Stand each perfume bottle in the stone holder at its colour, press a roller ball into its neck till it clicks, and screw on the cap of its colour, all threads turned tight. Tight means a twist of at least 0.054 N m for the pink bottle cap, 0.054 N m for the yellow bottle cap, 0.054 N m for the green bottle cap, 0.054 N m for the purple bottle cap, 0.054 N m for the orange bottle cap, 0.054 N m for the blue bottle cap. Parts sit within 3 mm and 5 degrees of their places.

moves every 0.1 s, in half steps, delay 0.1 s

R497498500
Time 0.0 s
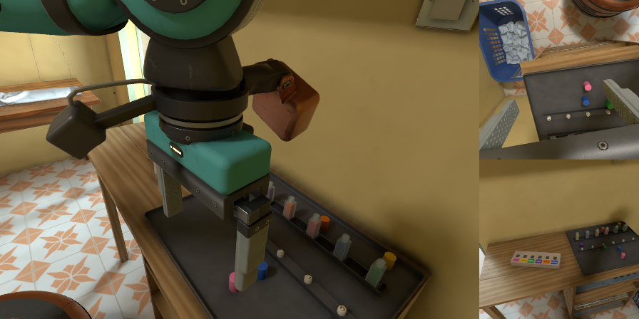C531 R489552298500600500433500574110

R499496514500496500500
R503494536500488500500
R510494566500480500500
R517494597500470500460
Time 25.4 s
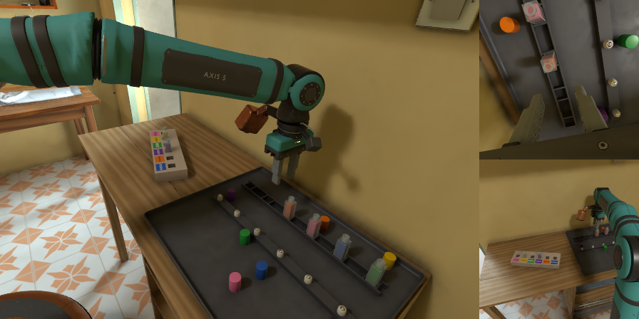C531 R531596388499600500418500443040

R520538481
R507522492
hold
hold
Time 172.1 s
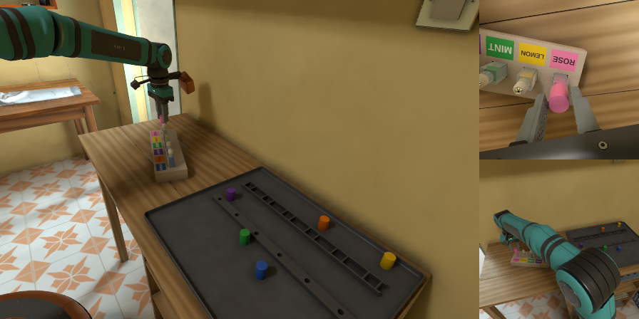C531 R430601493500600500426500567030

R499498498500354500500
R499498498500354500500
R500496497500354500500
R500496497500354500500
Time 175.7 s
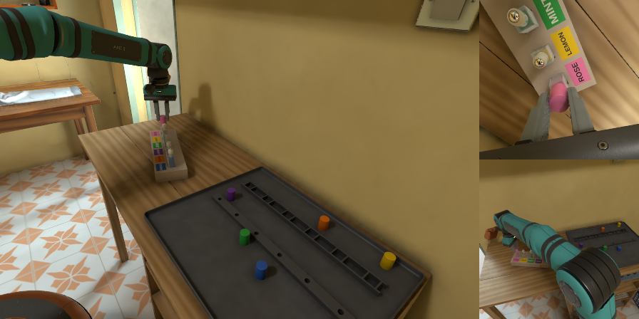C531 R430601493499600500400499502023

R500498497499646498500
R500498497499648498500
R499498496499648498500
R499498496499646498500
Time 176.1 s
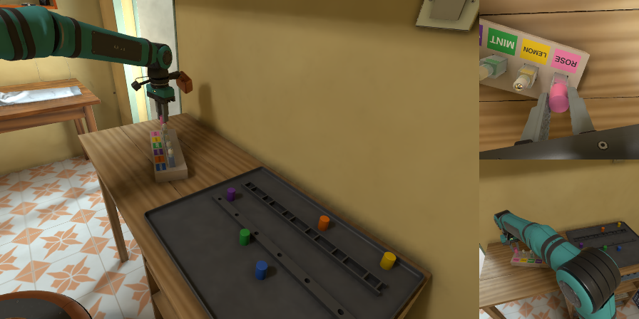C531 R430602493499600500433500574023

R499498496499646498500
R500498497499646498500
R500498497500646500500
R500498497500646500500
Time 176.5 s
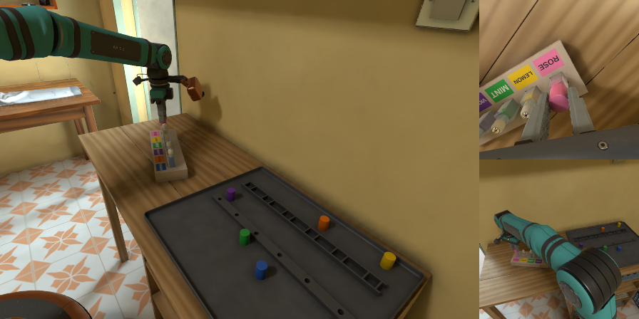C531 R430602493500600500508500600023

R500498497500646500500
R499498498498646501500
R499498498498646501500
R499498498498640501500
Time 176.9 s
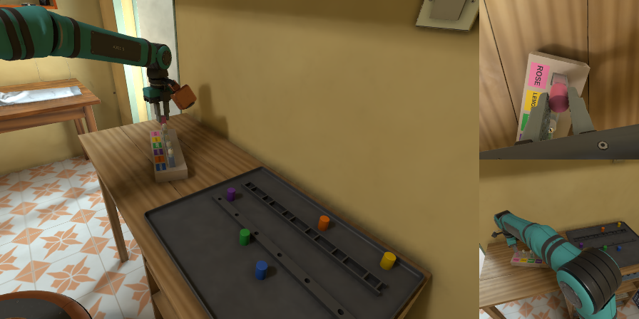C531 R430602493500600500578500562023

R500498497500632500500
R500498497500610500500
R500498497500584500510
R500498497500552500507
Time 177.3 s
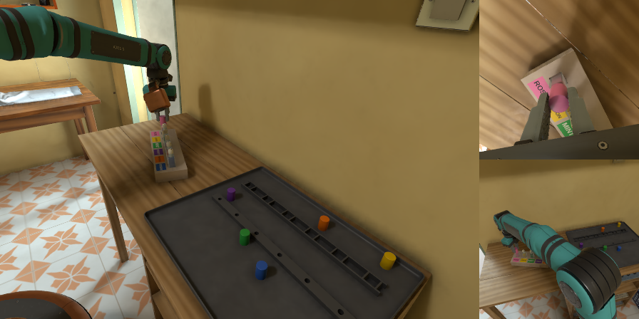C531 R429602493500600500600500497025

R500498497500528500500
hold
hold
hold
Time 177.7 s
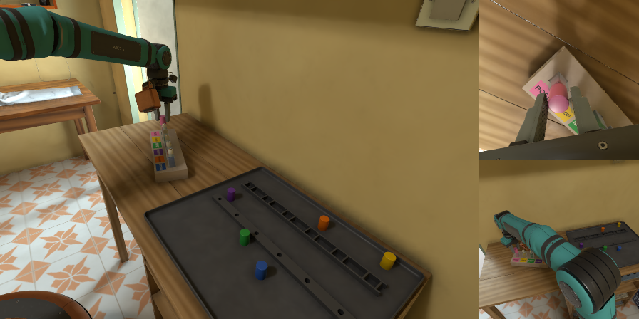C531 R430602493500600500598500479030

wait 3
R499498498500454500500
R499498498500408500500
R499496498500372500500
R500496497500358500500
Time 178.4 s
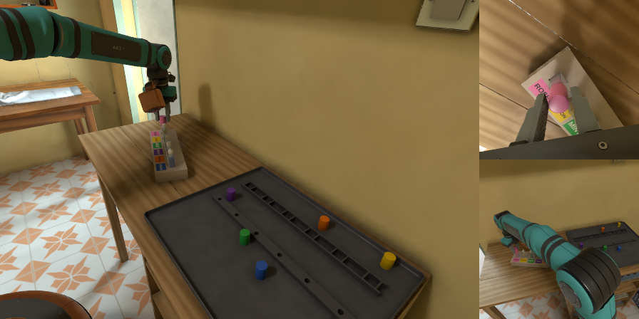C531 R430602493500600500600500498030

R500496497500356500500
R500498497500354500500
R500498497500354500500
R500496497500354500500
